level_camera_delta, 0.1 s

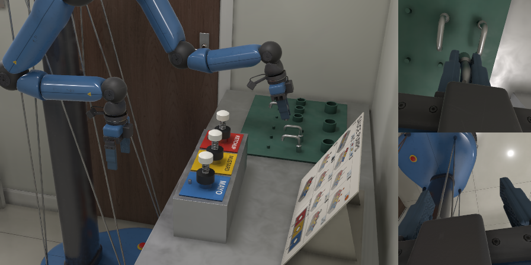R -240 833 1404, 0 100 0, -25 0 -97, 94. L 300 794 1632, 29 95 -8, -25 -1 -97, 17. Base. Camera 925, 0 47 88, 100 -1 0

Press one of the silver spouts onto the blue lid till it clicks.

R499500500 L500500500500500500483 B499497500
